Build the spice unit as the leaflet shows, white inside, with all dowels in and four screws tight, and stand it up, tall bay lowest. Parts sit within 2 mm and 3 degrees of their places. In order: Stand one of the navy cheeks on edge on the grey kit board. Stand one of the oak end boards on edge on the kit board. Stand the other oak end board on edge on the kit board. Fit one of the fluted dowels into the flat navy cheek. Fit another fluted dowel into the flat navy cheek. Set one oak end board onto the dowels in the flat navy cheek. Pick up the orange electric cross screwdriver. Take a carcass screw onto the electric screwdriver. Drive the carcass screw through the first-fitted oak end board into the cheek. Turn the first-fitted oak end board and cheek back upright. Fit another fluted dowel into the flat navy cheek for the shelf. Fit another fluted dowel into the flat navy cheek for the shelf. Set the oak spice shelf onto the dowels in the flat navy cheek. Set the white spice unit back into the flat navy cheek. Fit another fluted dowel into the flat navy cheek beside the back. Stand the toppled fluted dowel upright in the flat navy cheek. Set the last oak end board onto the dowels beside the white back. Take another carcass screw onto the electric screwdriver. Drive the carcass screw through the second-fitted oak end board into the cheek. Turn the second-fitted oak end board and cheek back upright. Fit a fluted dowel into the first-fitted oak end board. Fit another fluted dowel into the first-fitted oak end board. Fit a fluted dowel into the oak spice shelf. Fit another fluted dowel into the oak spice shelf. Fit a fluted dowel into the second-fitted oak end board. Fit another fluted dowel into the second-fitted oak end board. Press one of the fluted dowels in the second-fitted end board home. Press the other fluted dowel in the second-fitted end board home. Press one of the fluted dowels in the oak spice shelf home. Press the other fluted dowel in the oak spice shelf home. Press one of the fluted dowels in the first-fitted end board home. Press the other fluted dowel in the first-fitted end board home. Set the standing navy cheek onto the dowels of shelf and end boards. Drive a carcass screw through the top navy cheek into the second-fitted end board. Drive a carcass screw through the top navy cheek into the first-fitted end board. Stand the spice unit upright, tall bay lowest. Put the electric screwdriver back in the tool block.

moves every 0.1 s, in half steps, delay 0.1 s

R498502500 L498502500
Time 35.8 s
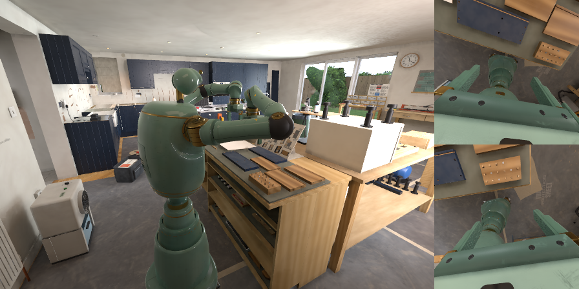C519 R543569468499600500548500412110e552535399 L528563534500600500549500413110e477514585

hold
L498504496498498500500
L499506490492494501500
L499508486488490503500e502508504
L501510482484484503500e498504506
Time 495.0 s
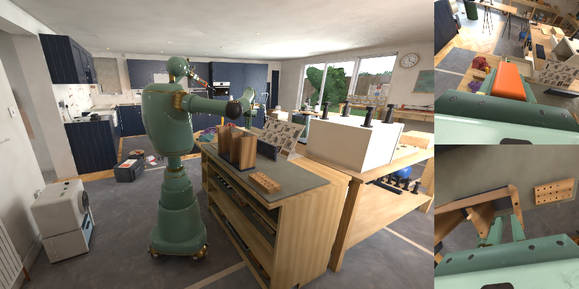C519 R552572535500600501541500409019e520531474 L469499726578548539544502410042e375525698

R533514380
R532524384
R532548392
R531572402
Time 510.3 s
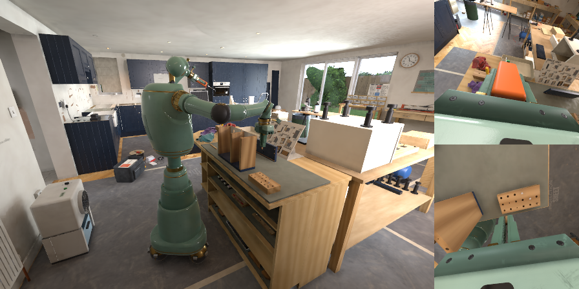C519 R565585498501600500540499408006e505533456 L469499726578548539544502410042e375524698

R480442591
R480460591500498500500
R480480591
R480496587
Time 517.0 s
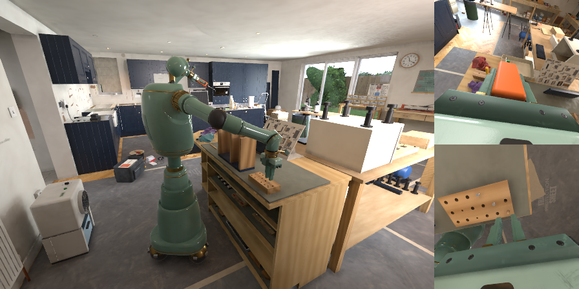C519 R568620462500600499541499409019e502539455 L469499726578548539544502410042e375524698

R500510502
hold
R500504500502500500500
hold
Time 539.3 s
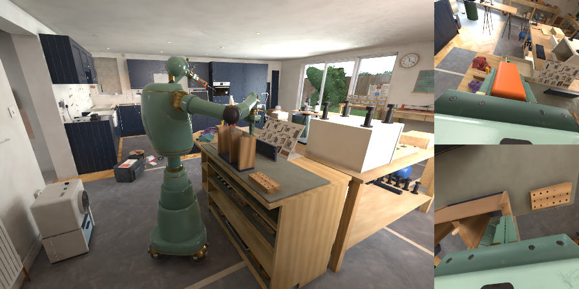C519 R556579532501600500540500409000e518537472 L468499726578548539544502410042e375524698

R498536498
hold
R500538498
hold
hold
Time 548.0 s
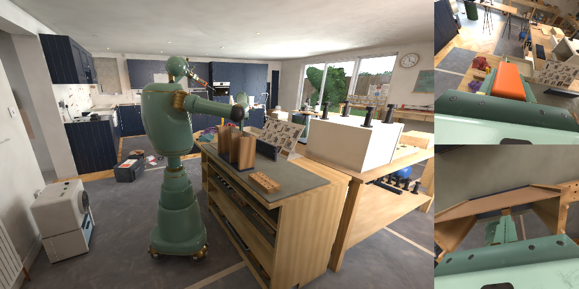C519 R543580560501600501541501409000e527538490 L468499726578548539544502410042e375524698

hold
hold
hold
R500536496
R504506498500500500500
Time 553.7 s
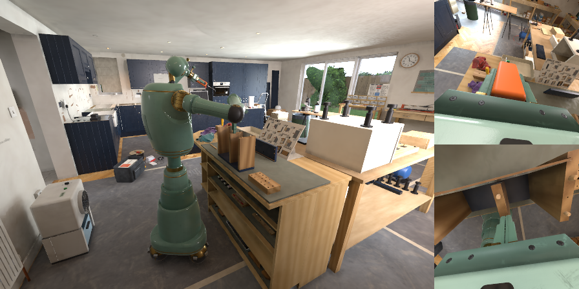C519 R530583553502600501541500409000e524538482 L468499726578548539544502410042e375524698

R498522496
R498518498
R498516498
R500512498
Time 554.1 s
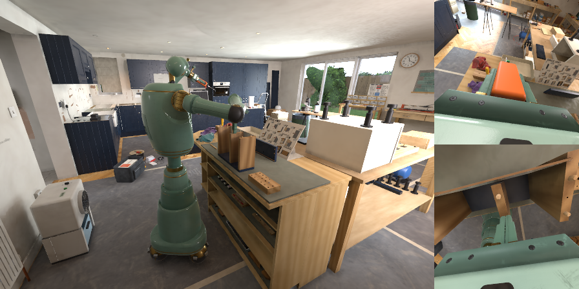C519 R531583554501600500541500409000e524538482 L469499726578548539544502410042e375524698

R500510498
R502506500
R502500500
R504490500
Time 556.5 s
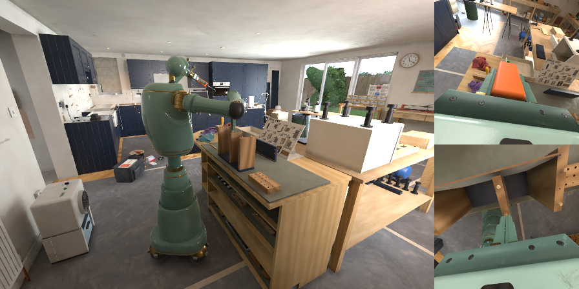C519 R528576553500600500541500409000e524533482 L469499726578548539544502410042e375524698

R498514500
R498518498
R500520498
R500526498
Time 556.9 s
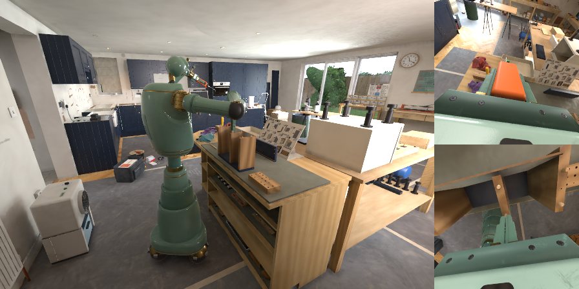C519 R528577553500600500541500409000e524533482 L468499726578548539544502410042e375524698

R500528498
R500528498
R500528498
R500528498
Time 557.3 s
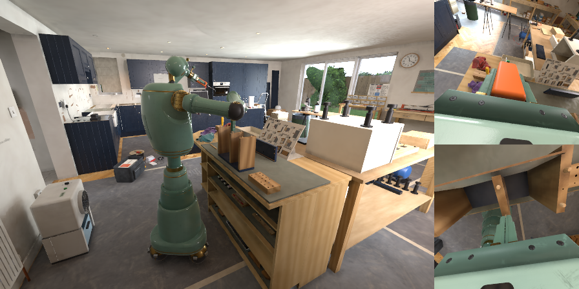C519 R528578553500600500541500409000e524534482 L468499726578548539544502410042e375524698

R500530498
R500530498
R500530498
R500532498
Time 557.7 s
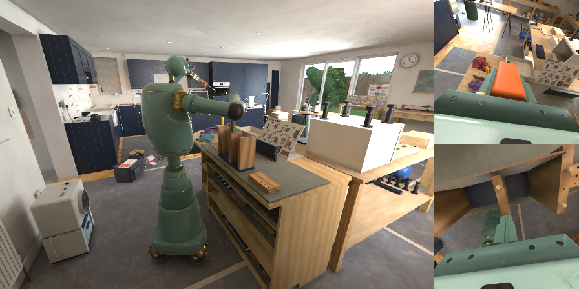C519 R528579553501600500541500409000e524534482 L468499726578548539544502410042e375524698

hold
R500532498
R500532498
R500532498
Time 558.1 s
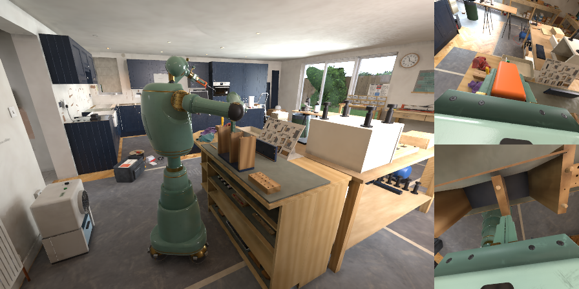C519 R528579553501600500541500409000e524535482 L468499726578548539544502410042e375524698

hold
R500534498
hold
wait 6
R500534496
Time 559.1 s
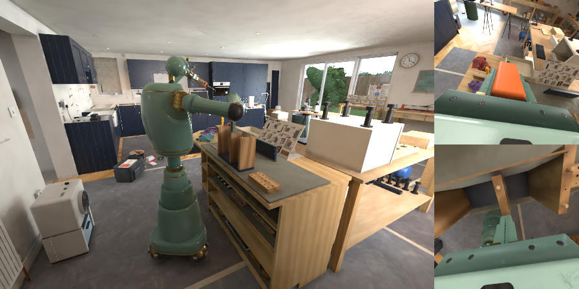C519 R528580553501600500541500409000e524535482 L468499726578548539544502410042e375524698

hold
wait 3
R502508498
R500506498
R500490498
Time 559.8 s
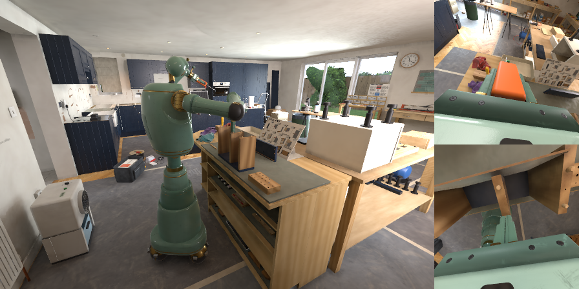C519 R528580553500600500541500409000e524535482 L469499726578548539544502410042e375524698

R494472504
R484468529
R476482556
R468494578
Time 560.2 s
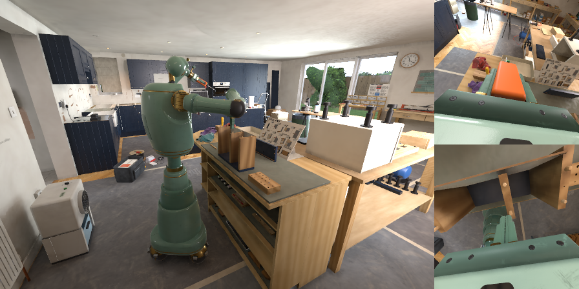C519 R526574557500600500541500409000e526531485 L468499726578548539544502410042e375524698

R459500591e525496598
R455502597e520500608
R455504597e513498605
R455504597e504496607
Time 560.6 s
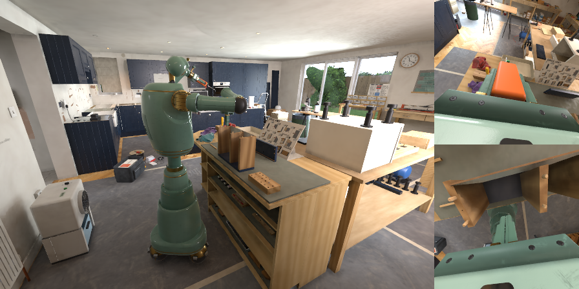C519 R518574577499600499541499409000e531529505 L469499726578548539544502410042e375524698

R457504593e497496602
R464508580e492502584
R474512558e489506563
R486516531
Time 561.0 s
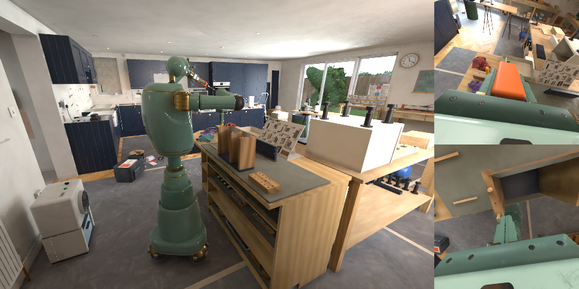C519 R509574596499600499541499409000e531528527 L469499726578548539544502410042e375524698

R495516508
hold
R500506498
hold
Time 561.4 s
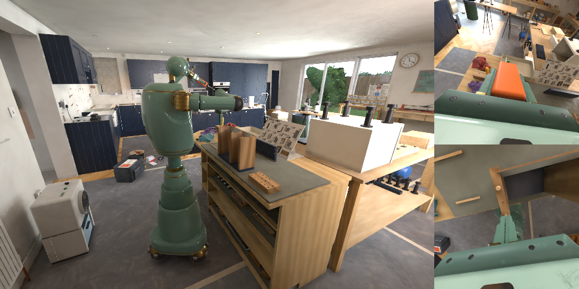C519 R508576599499600500541500409000e530530531 L469499726578548539544502410042e375524698

hold
hold
R500510498
R500514498
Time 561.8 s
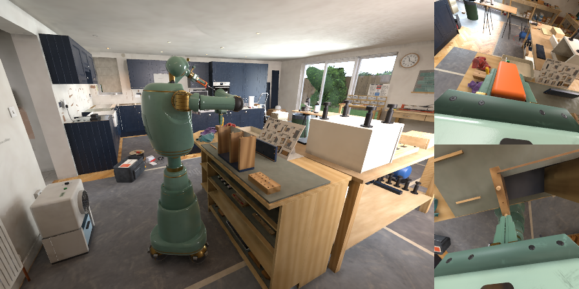C519 R508576599499600500541500409000e530530531 L469499726578548539544502410042e375524698

R500516498
R500520500
R498524498498500502500
R498528498
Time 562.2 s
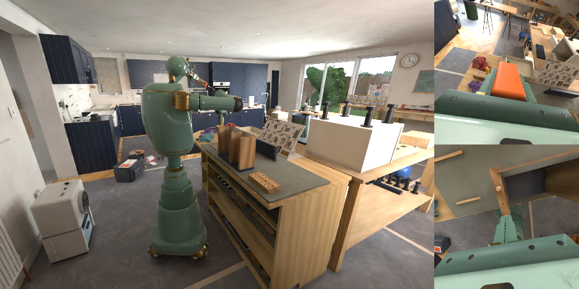C519 R508578599499600500541500409000e530531531 L468499726578548539544502410042e375524698

R498528498
R500528498
R498530498
R500530498
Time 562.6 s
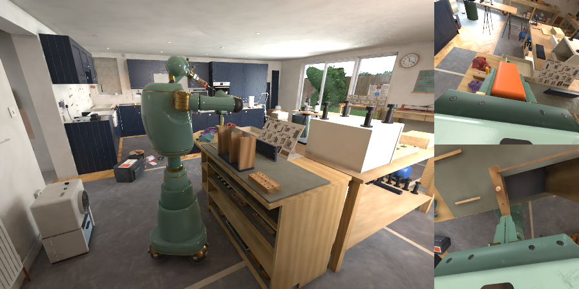C519 R508579599499600500541500409000e530532531 L468499726578548539544502410042e375524698

R498530496
R498532496
hold
R498532496
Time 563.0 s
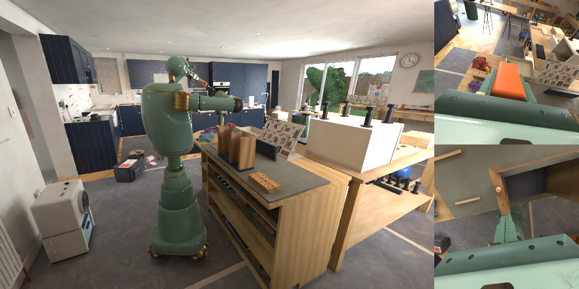C519 R508579599499600500541500409000e530532531 L468499726578548539544502410042e375524698

R498534496
hold
R498534496
hold
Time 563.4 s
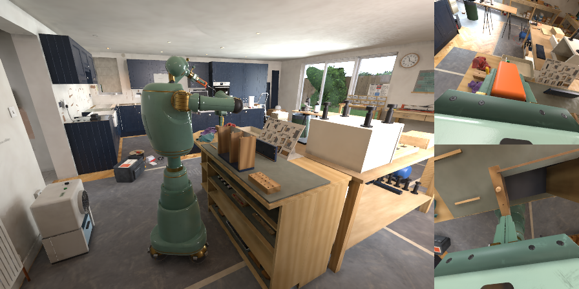C519 R508580599499600500541500409000e530533531 L468499726578548539544502410042e375524698

R500534496
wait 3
R500534498
hold
hold
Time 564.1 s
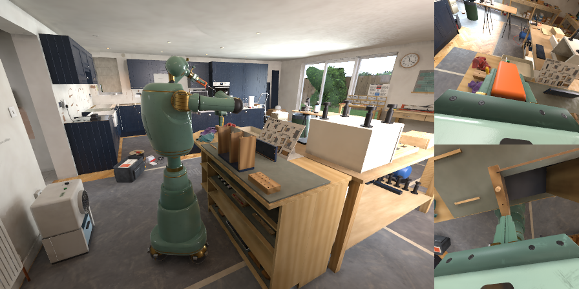C519 R508580599499600500541500409000e530533531 L468499726578548539544502410042e375524698

hold
R498536496
hold
R500534496
hold
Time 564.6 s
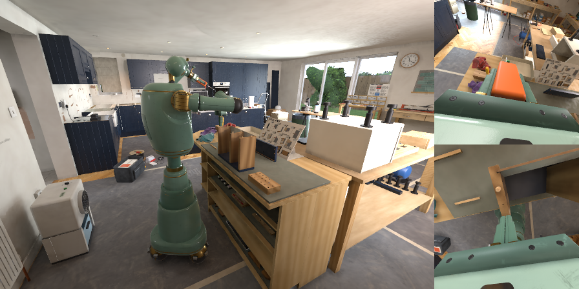C519 R508580599499600500541500409000e530533531 L468499726578548539544502410042e375524698

hold
R500506498500500500500
R500506496
R500490498
R506470500498500500500
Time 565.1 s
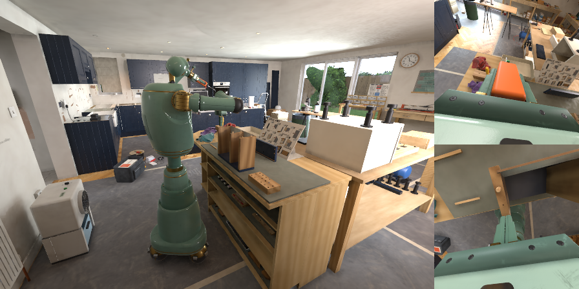C519 R509580599499600500541501409000e530533530 L469499726578548539544502410042e375524698

R531468512
R554482524e497494514
R564498529e495512520
R556510526
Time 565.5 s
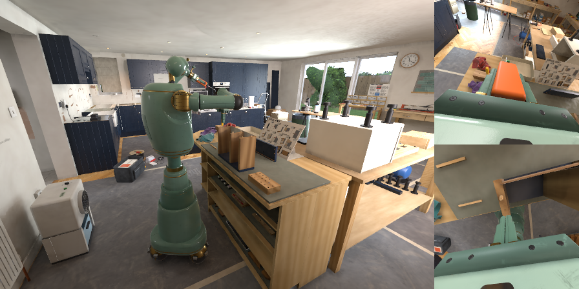C519 R515574602499600499541500409000e530528532 L468499726578548539544502410042e375524698

R533516514
R510516503
hold
hold
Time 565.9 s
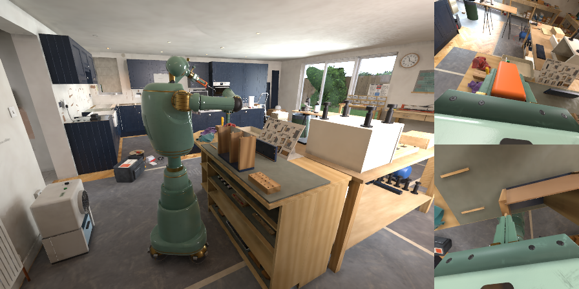C519 R523576605499600499541500409000e529531535 L469499726578548539544502410042e375524698

R500504500
hold
hold
R498510498
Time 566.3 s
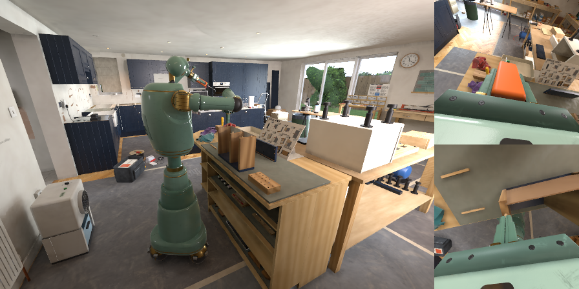C519 R523576605499600499541500409000e529531535 L469499726578548539544502410042e375524698

R498516498
R500518500
R500516500
R500520498
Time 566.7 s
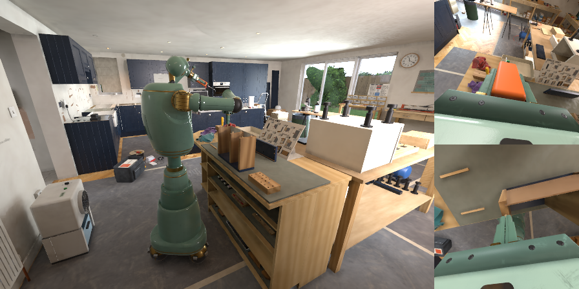C519 R523578605499600500541500409000e529532534 L469499726578548539544502410042e375524698

R500526498
R500530498
R500532498
R500532498
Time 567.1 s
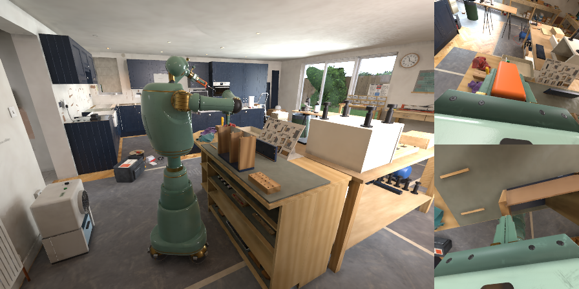C519 R523579605500600500541500409000e529533534 L468499726578548539544502410042e375524698

R500532498
R500532498
R500534498
hold
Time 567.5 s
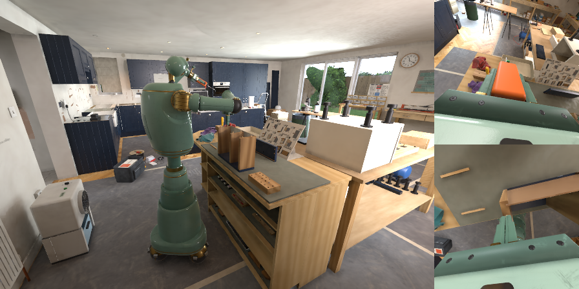C519 R522579606500600500541500409000e529534535 L468499726578548539544502410042e375524698

R502536494
hold
hold
R502536496
hold
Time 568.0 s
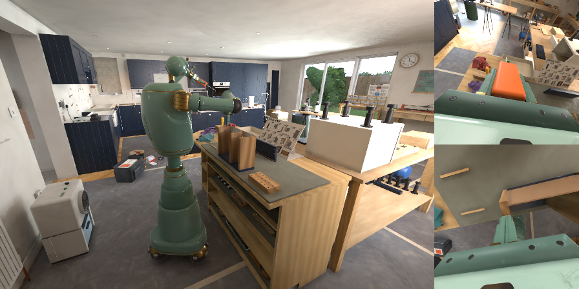C519 R522580606500600500541500409000e529534534 L468499726578548539544502410042e375524698

hold
R502536496
hold
R504536496
R504536496
hold
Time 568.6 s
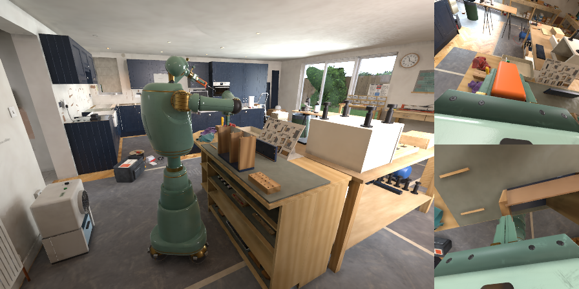C519 R522580605500600500541500409000e529534534 L468499726578548539544502410042e375524698

R504538496
hold
hold
hold
R502536496
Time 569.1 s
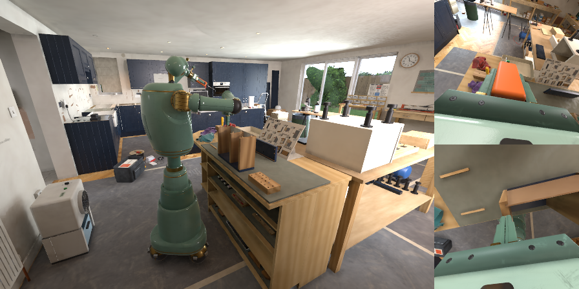C519 R522580606500600500541500409000e529534534 L468499726578548539544502410042e375524698

hold
hold
hold
hold
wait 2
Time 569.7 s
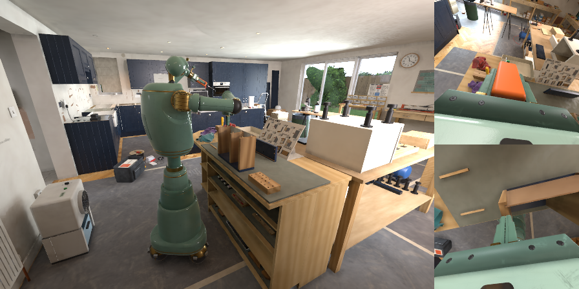C519 R523580605500600500541500409000e529534534 L468499726578548539544502410042e375524698

hold
hold
hold
R502508498
R500508498
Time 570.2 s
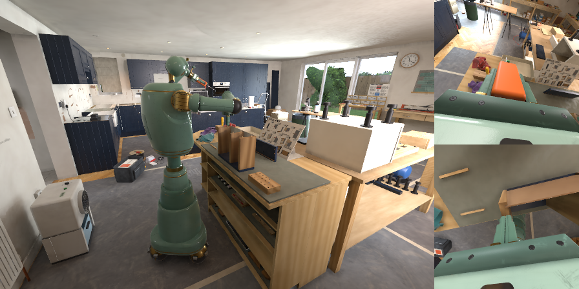C519 R523580605500600500541500409000e529534534 L468499726578548539544502410042e375524698

R500492498
R498470494
R505456484500498498500
R514460467500496500540
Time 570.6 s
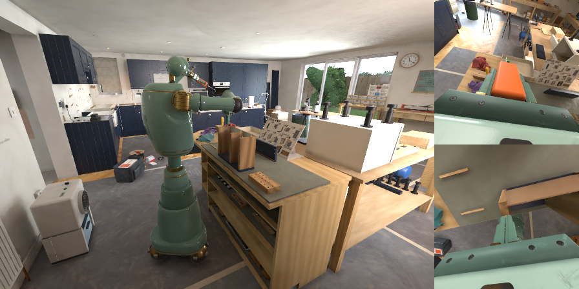C519 R523577605499600499541500409000e529531534 L469499726578548539544502410042e375524698

R530474438500490500540e512490441
R544486411500484500540e512504417
R552496393500482502513e507510400
R556500386498480502500e500514390
